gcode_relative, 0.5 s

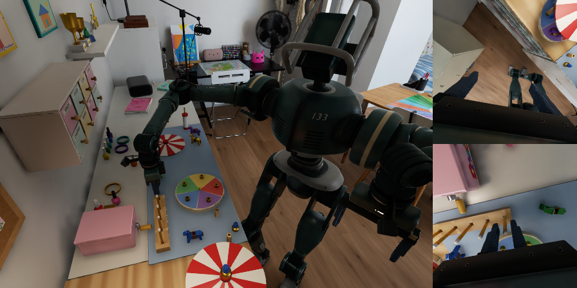R 513 -316 93, -2 0 -100, -50 -87 1, 25. L 344 303 268, 0 0 -100, 0 -100 0, 110. Base. Camera 795 296 744, -57 -58 -58, -71 70 -1

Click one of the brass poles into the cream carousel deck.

T1 G91 G1 X-0.8 Y0.2 Z-8.1
